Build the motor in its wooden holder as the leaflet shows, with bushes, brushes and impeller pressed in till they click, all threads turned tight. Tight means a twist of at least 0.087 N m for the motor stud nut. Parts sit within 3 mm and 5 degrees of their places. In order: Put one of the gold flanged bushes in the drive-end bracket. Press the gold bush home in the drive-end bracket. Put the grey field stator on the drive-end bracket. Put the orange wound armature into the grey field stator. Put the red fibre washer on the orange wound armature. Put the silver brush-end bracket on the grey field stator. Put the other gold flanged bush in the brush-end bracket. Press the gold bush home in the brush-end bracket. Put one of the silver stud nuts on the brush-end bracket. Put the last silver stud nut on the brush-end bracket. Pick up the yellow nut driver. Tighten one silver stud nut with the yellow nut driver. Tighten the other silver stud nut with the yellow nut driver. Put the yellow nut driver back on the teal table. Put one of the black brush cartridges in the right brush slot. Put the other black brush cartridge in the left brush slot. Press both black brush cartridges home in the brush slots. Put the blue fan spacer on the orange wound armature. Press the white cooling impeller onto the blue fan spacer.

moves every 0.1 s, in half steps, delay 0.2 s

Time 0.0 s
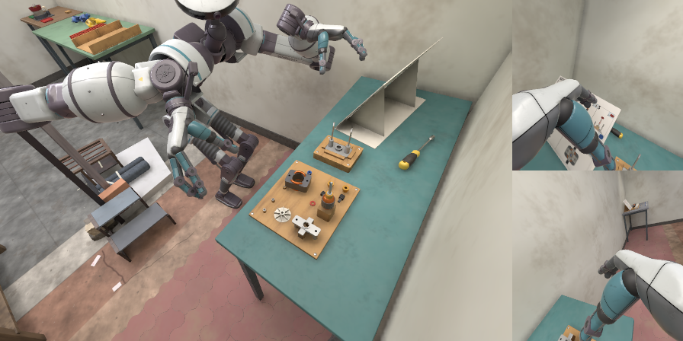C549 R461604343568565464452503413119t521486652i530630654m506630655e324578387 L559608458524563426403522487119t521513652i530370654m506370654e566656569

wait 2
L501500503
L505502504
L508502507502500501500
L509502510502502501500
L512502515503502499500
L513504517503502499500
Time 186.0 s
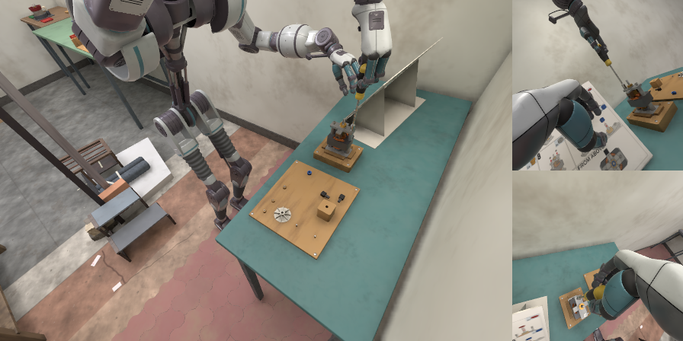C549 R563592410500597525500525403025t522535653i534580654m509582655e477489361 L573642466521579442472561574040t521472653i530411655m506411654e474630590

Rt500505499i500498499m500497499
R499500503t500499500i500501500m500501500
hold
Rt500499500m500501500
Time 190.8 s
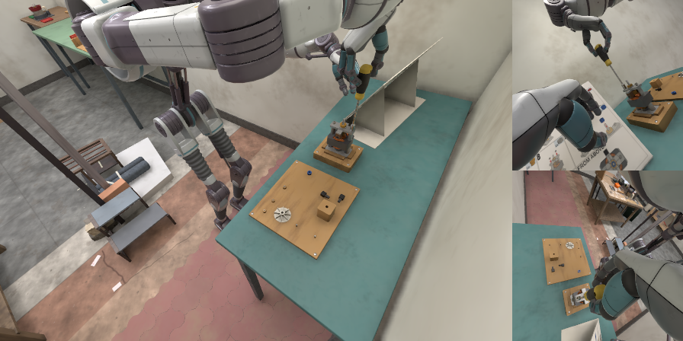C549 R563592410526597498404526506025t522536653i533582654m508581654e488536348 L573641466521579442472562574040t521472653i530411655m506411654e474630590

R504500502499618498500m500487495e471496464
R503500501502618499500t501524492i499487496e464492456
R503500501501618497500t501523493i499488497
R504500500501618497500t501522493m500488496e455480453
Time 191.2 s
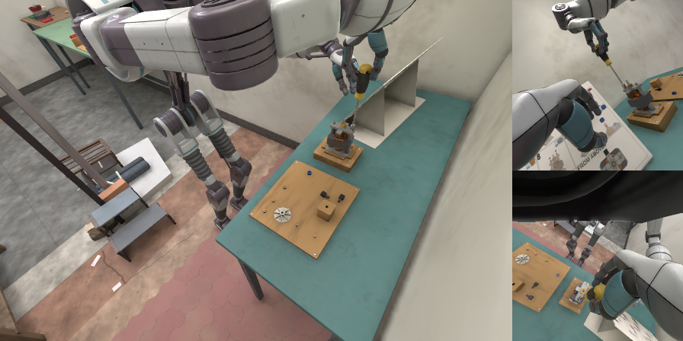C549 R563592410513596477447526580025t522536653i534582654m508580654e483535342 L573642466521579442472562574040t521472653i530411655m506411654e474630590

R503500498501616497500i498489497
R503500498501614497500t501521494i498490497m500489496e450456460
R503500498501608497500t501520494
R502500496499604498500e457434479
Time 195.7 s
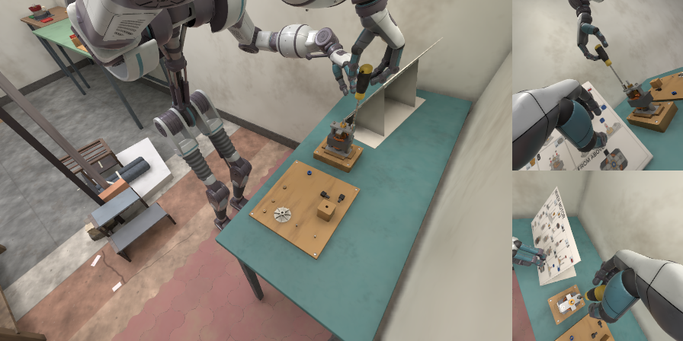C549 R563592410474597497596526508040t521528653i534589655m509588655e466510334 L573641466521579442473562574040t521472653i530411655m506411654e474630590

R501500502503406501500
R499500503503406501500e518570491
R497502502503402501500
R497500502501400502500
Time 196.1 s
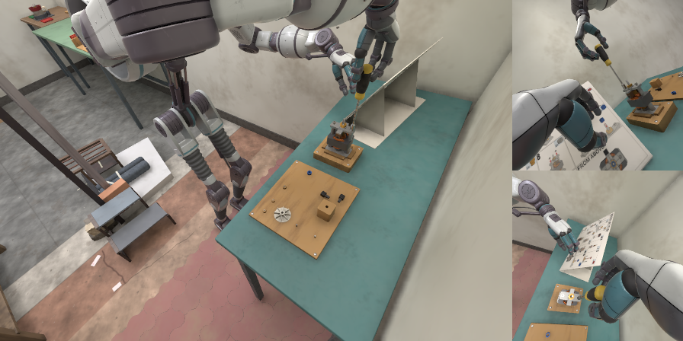C549 R563592410483597480565526571040t521528653i534589655m509588655e469524330 L573642466521579442472561574040t521472653i530411655m506411654e474630590

R497502502501396502500e540556523
R497500502501392502500
R497500502499386503500e547534542
R496500500498384501500
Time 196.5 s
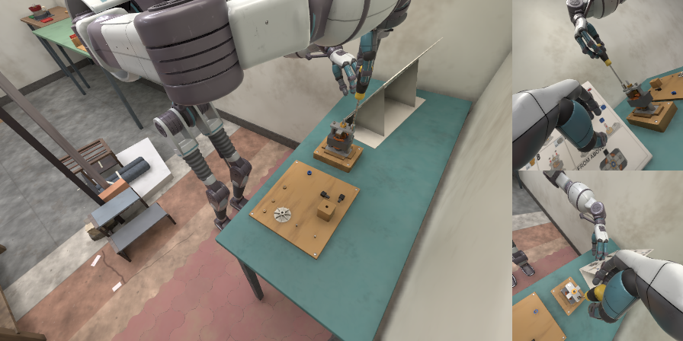C549 R563592410498597475511525596040t521528653i534589655m509588655e475535333 L573642466521579442472561574040t521472653i530411655m506411654e474630590

R497500499498382501500e545512550
R496502498498382501500
R496498498497382502500e538496547
R498500497497384502500e531492539
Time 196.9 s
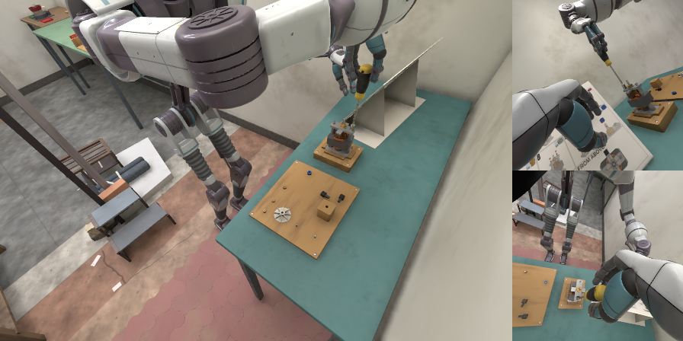C549 R563592410518597482437526574040t521528653i534589655m509588655e483540342 L573642466521579442472561574040t521472653i530411655m506411654e474630590

R499500498497384502500
R501500497497384499500t500501500i500499500m500499500e518486526
R499500498497416499500t500504500i500496500m500495500
R499496498496460500500t500505500i500495500m500495500
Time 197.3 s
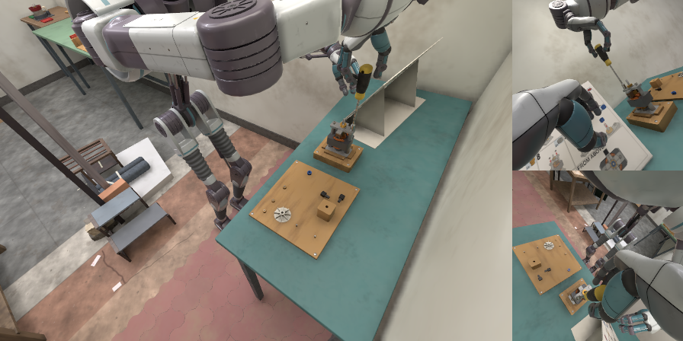C549 R563592410526597501404526504040t521528653i534589655m509588655e488539347 L573642466521579442472561574040t521472653i530411655m506411654e474630590

Ri500495500m500494500
R500500500t500504500i500495500m500495500
Rt500503500i500495500
Rt500501500i499499500m500499499
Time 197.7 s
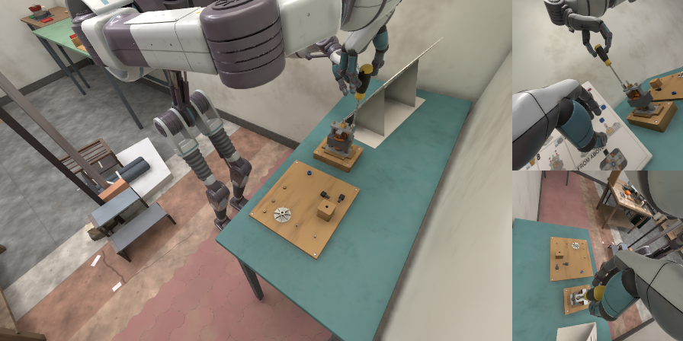C549 R563592410525597506406526477030t521532653i534583655m509583655e489538348 L573642466521579442472562574040t521472653i530411655m506411654e474630590

Rt501513497i499495498m500494497
R500500500500502500500t502521494i498492497m500490496
R501500502500532500500t502518495e497486499
R501500502500576500500i499492498m500489496e494486494
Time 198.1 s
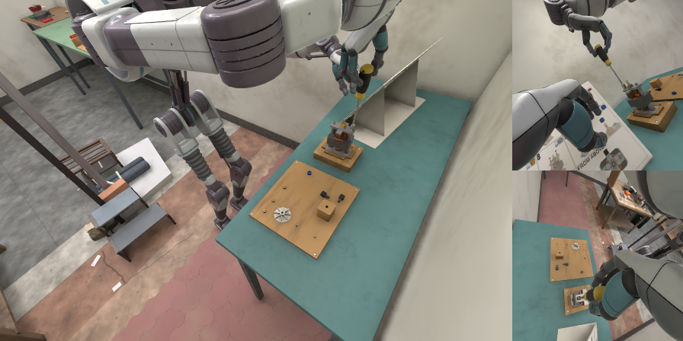C549 R563592410525597506406526477026t521535653i534580654m509581654e489538349 L573642466521579442472562574040t521472653i530411655m506411654e474630590

R501500502500608500500t501518495i499491498
R501500502500618500500t501521494i499490498m499487496e481506472
R502500503500618500500t501522493i499490497m499487495
R504500502501618497500t501521494e465494458
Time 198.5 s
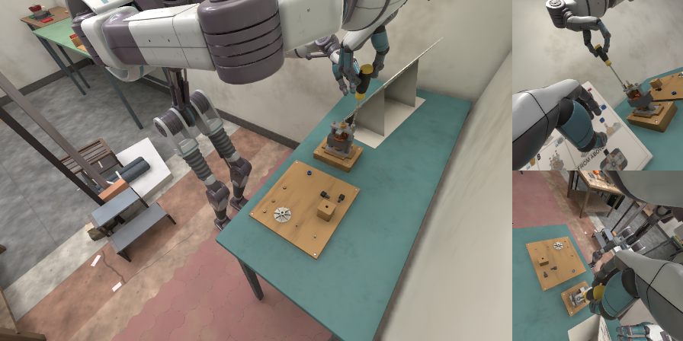C549 R563592410524597492408526529025t522535653i534579654m509581654e487537346 L573642466521579442472562574040t521472653i530411655m506411654e474630590

R506500501501620497500t501519495i499492498m500489496e461488456
R503500498501620497500t501518495e454478451
R503500498502616499500i499493498m500490496
R503500498501614497500t500516496i499494498m500490497e451462458
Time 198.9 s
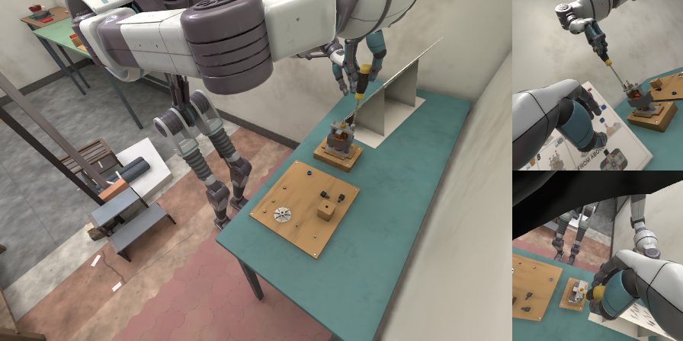C549 R563592410510596475459527587024t522535653i534579654m509581654e480534339 L573641466521579442473562574040t521472653i530411655m506411654e474630590

R505500497501610497500t500515496m500491497
R502500496501606497500i499495498e457440475
R502500496502602499500t500514496i499495499
R501500497499600498500e466420498
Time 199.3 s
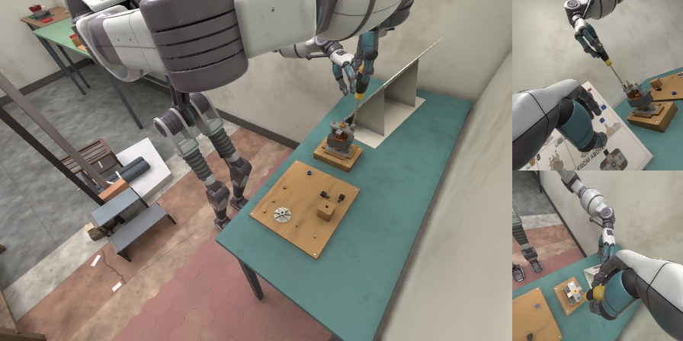C549 R563592410491596475533526591025t522535653i534579654m509581654e471526332 L573641466521579442473562574040t521472653i530411655m506411654e474630590

R501500497499596498500t500515496
R501500497499594498500e480414521
R501500497500594500500
R500500496498596501500e496412547
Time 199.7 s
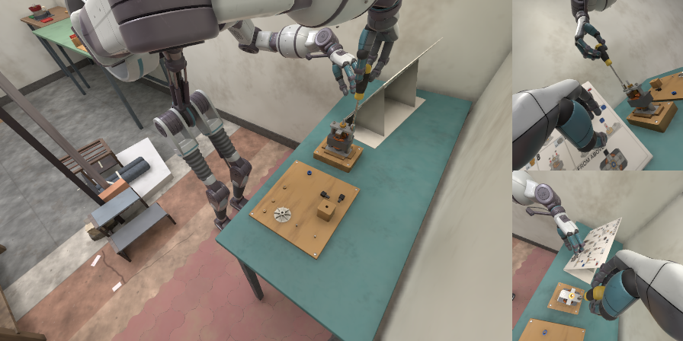C549 R563592410477597489587526542025t521534653i534579654m509581654e466510333 L573642466521579442472562574040t521472653i530411655m506411654e474630590

R500500496498598501500
R498500497498598501500e508422563
R498502497498602501500t501514496m500492497
R498500497498608501500i499496499
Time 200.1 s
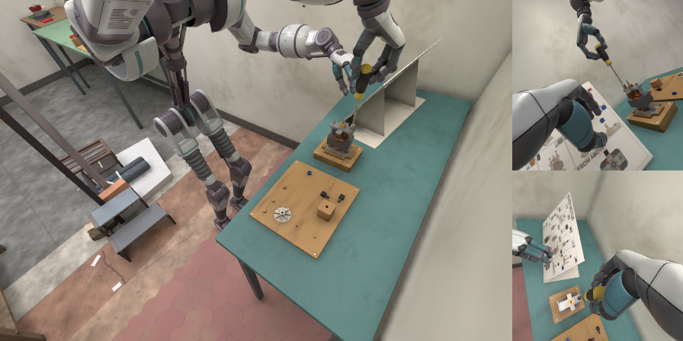C549 R563592410475597504596526487025t521534653i534579654m509581654e466495343 L574641466521579442473562574040t521472653i530411655m506411654e474630590

R497500499498614501500e533478557
R497500499498616504500e540502546
R496500498498618504500
R496500500499616503500
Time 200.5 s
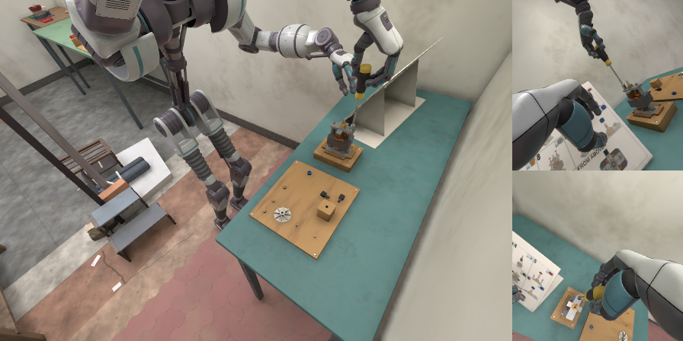C549 R563592410485597521560526424025t521534653i534579654m509581654e471489354 L573642466521579442472561574040t521472653i530411655m506411654e474630590

R497500502499582503500t501515496i499495498m499491497
R498500504499536503500i499494498
Rt501516496
Rt501515496m500491497
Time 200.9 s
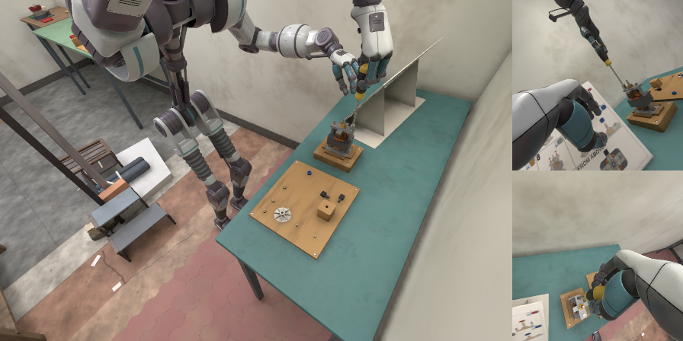C549 R563592410501597526500526403025t521535653i534579654m508581654e476489361 L573642466521579442472561574040t521472653i530411655m506411654e474630590

Rt500512497i499496499m500493498
Rt500507499i499498500m500495499
Rt500501500i500499500m500499500
Rt500499500i501500500m500501500
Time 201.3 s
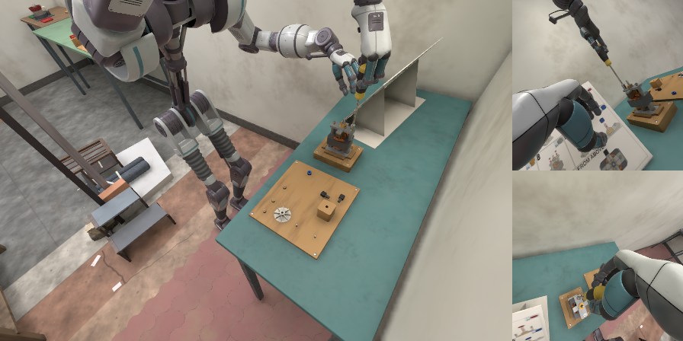C549 R563592410500597525500525403025t521535653i534579654m509581655e477489361 L573642466521579442472561574040t521472653i530411655m506411654e474630590

R500500500i500501500
Rm500502500
Rt500499500i500502500
Rt500496500i500504500m500505500
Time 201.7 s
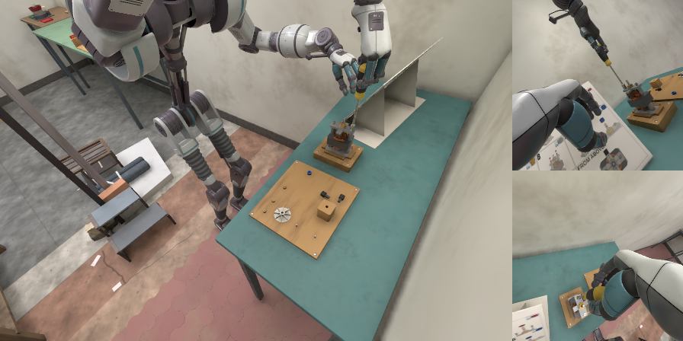C549 R563592410500597526500526403028t521533653i534581654m509582655e477489361 L573642466521579442472562574040t521472653i530411655m506411654e474630590

Rt500494500i500507500m500506500
Rt500496500
hold
hold
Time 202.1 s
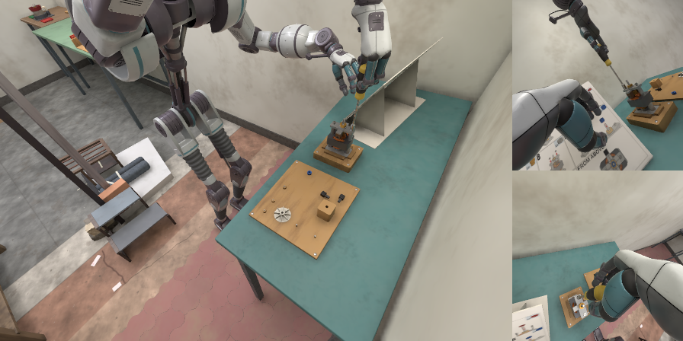C549 R563592410500597526500526403038t521528653i534586654m509587655e477489361 L573642466521579442472562574040t521472653i530411655m506411654e474630590

hold
R502500499500484500500
R503500501500442500500e483500475
R503500501502404499500
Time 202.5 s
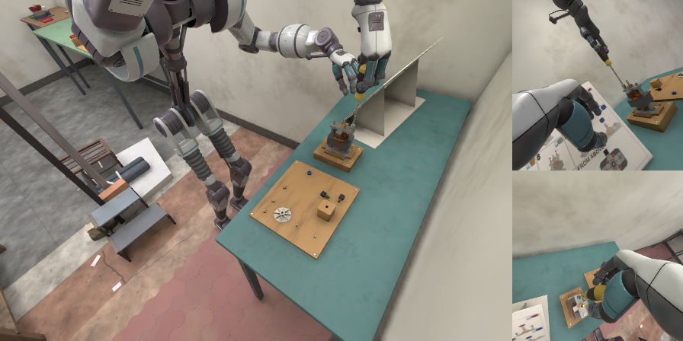C549 R563592410498597526507526404040t521528653i534588654m509589655e476489360 L573642466521579442472562574040t521472653i530411655m506411654e474630590

R503500501502384499500e465520435
R502500499502382499500
R503500501501384497500e467538431
R501502502503390498500
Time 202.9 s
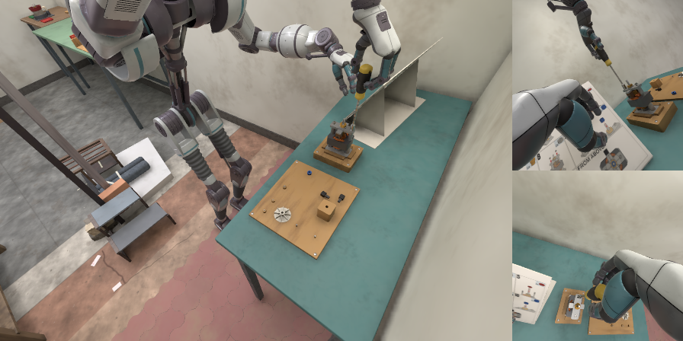C549 R563592410481597518567526431040t521528653i534588654m509589655e471493349 L573641466521579442473562574040t521472653i530411655m506411654e474630590

R502500503503396498500e476554437
R501500502503400498500
R501500502502402499500e491564454
R499502503503404501500
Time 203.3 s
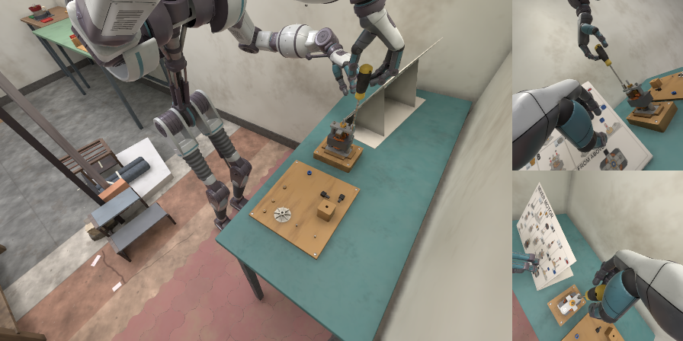C549 R563592410474597500596526495040t521528653i534588654m509589655e466503337 L573641466521579442473562574040t521472653i530411655m506411654e474630590

R499500503503406501500e505574469
R499500503503408501500
R498500501503406501500e515572486
R497502502503404501500
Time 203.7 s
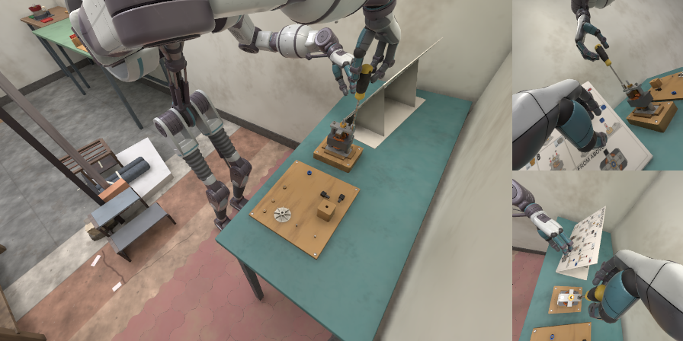C549 R563592410479596484579526555040t521528653i534588654m509589655e467518331 L573641466521579442472562574040t521472653i530411655m506411654e474630590

R498500501503400501500e530564507
R497502502501396502500
R497502502501392502500e544550529
R497500502499388503500
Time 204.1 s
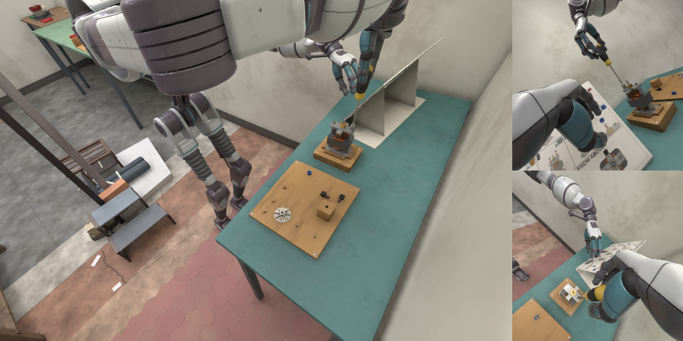C549 R563592410494597475525526593040t521528653i534588654m509589655e473531332 L573642466521579442472561574040t521472653i530411655m506411654e474630590

R497498499498386501500e546526544
R496500500498384501500
R496500498498382501500e544508548
R496502498499382503500
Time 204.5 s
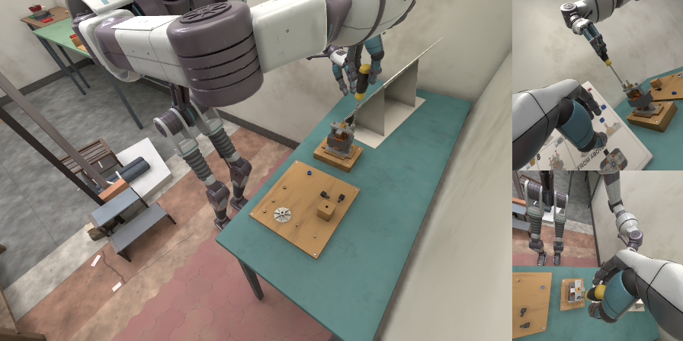C549 R563592410517596480443526578040t521528653i534588654m509589655e481538339 L573641466521579442472562574040t521472653i530411655m506411654e474630590

R498500497497382502500e533494543
R499500498497382502500
R501498497496382500500e518484529
R499502498498404501500t500503500i500497500m501496500
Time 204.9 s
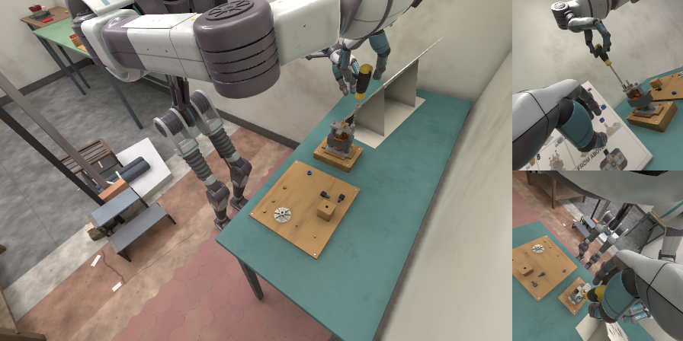C549 R563592410526596496406527520040t521528653i534588654m509589655e487539346 L574641466521579442472562574040t521472653i530411655m506411654e474630590

R499498498498446501500t500505500i500495500m501494500
Rt500505500
Rt500504500i500495500m500494500
Rt500504500i500495500
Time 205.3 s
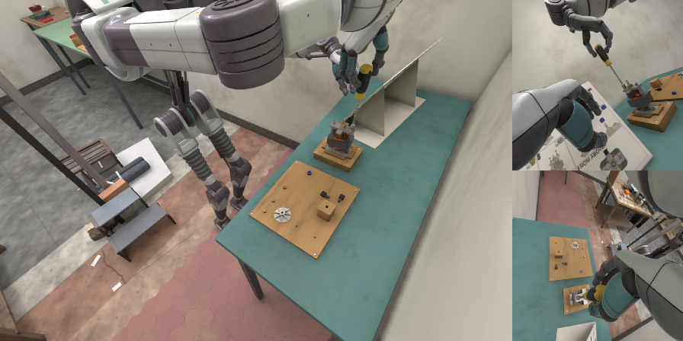C549 R563592410525597507406526477032t521532653i534584654m509584655e488538348 L573642466521579442472561574040t521472653i530411655m506411654e474630590

Rt501505499i499498500m499497499
Rt502519495i498493498m499492496
Rt503531490i498487496m499486494
R500500500499522498500t503528491m499487495e497482499
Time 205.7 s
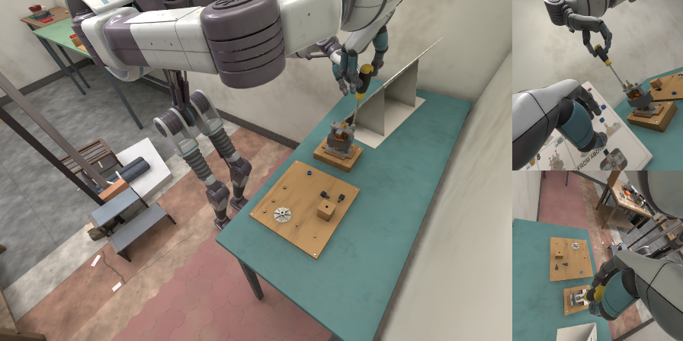C549 R563592410525597506406526477028t521534653i533582655m509581655e488538348 L573642466521579442472562574040t521472653i530411655m506411654e474630590

R501500502499564498500i499486496m499485495e494480494
R502500503499600498500t502525492m500486495
R502500503500616500500t502524493i498487496e484504477
R504500502502618499500t502523493i498488496m500487495
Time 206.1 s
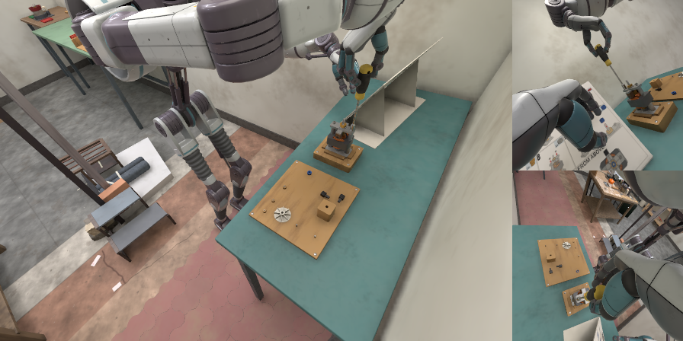C549 R563592410526597496404526513026t521535653i534581655m509581655e488536348 L573642466521579442472561574040t521472653i530411655m506411654e474630590

R504500500502618499500t502521494i498489497m499488496e466494460
R502500499502618499500t501520494i498490497m499489496
R502500499499620498500e457482453
R504500500499618498500t501519495e453474454
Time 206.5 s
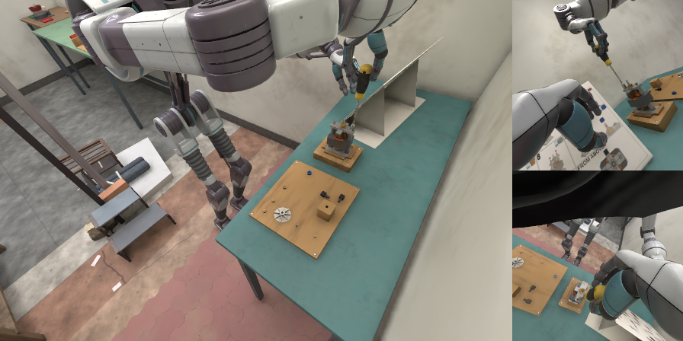C549 R563592410514597478445526579026t521535653i534581654m509581655e482535341 L573642466521579442472562574040t521472653i530411655m506411654e474630590

R506500499501616497500e451460458
R505500497501612497500
R502500496501608497500e456442473
R501500497499604498500
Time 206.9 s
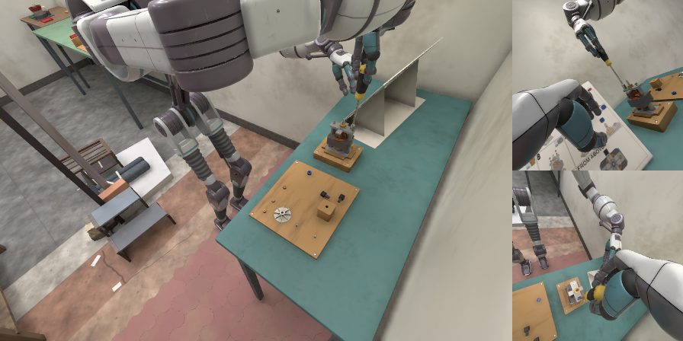C549 R563592410494596474519527594027t521534653i534581654m508581654e474528334 L573641466521579442472562574040t521472653i530411655m506411654e474630590

R501500497499598498500e465422496
R501500497499596498500
R501500494499594498500e478412521
R500500496500594500500
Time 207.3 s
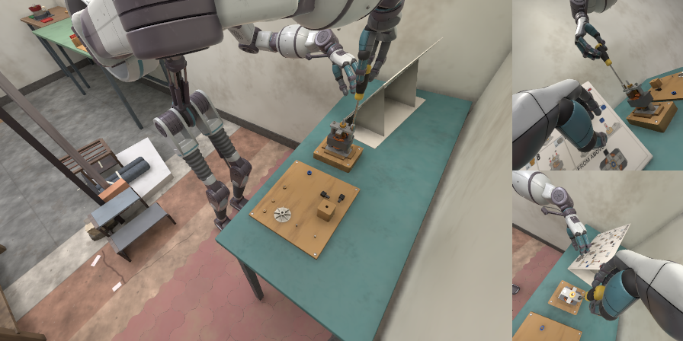C549 R563593410479596484576526560027t521534653i533581654m508581654e467514333 L573642466521579442472562574040t521472653i530411655m506411654e474630590

R500500496500594500500e490414541
R501500497498596501500
R499500498498598501500e506420564
R499498498498602501500
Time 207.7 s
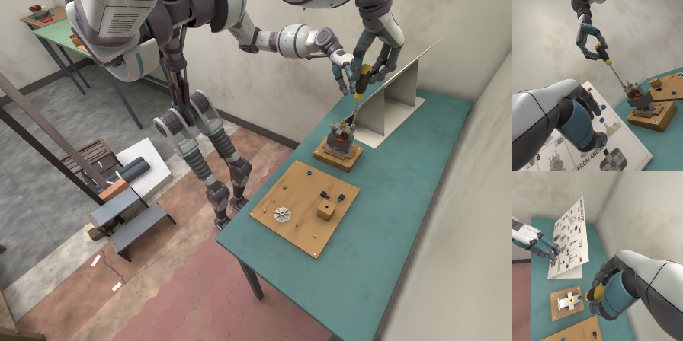C549 R563593410474597501597526500027t521534653i533581654m508581654e465498340 L573642466521579442472561574040t521472653i530411655m506411654e474630590

R498498497498608501500
R496500498497612502500e532486548
R496500498497616502500
R496500498499618503500e541512540
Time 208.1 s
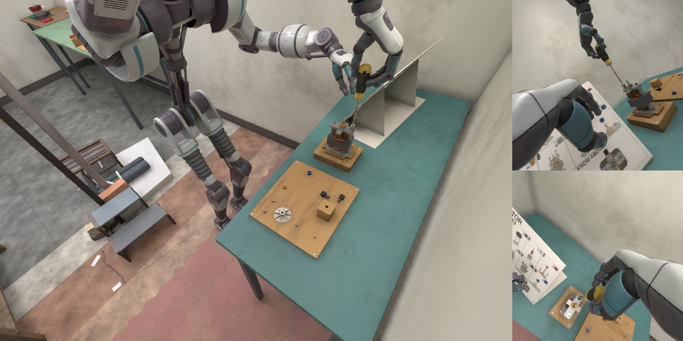C549 R563592410482597518571526435027t521534653i533581654m508581654e469488352 L573641466521579442472562574040t521472653i530411655m506411654e474630590

R497498499499618503500e541518536
R497500502498592504500
R499498503497548502500
R498500501
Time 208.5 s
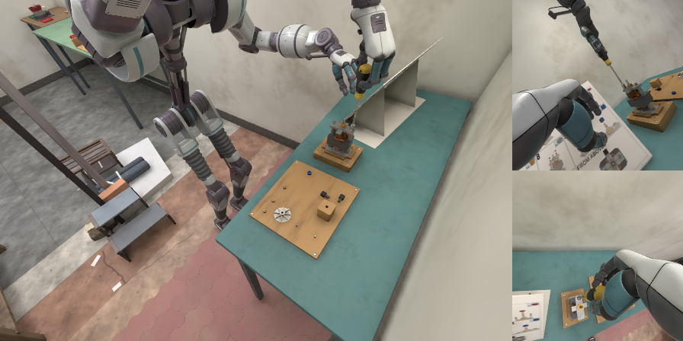C549 R563592410499597526506526404027t521534653i533581654m508581655e476490359 L573642466521579442472561574040t521472653i530411655m506411654e474630590

R497500499501502502500
hold
hold
Rt501515496i499493498m500493497
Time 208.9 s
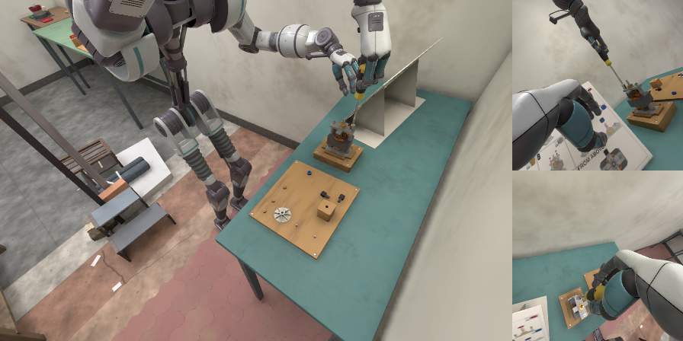C549 R563593410500597526499526403027t521534653i533581654m508581655e477490360 L573641466521579442472562574040t521472653i530411655m506411654e474630590

Rt500505499i500498499m500498499
Rt500499500i500501500m500501500
hold
Rt500499500m500501500
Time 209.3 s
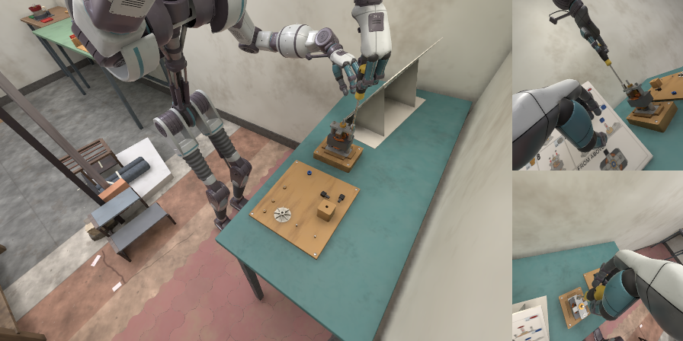C549 R563593410500597526499526403029t520532653i534582654m508582655e477490360 L573642466521579442472562574040t521472653i530411655m506411654e474630590

Rt500499500i500501500m500501500
Rt500497500i500503500m500503500
Rt501495500i500506500m500506500
Rt501496500
Rt501498500i500503500
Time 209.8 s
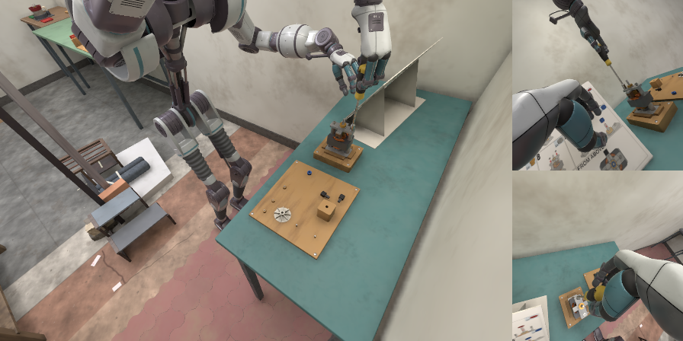C549 R563593410500597526499526403036t520529653i534586654m509585655e477490360 L573642466521579442472562574040t521472653i530411655m506411654e474630590

R500500500500492500500
R503500501500454500500
R506500501502412499500e476514454
R504500500502388499500
